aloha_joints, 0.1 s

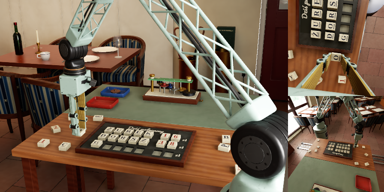R joints 27 42 96 0 41 -26, 764 -375 77, 2 -1 -100, 2 100 -1, 43. Torso joints 12. Base. Camera 79 854 690, 29 -90 -33, -95 -30 -2
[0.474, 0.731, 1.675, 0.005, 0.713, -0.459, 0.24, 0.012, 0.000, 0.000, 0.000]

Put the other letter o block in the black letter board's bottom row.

[0.500, 0.667, 1.822, 0.005, 0.655, -0.492, 0.19, 0.012, 0.000, 0.000, 0.000]
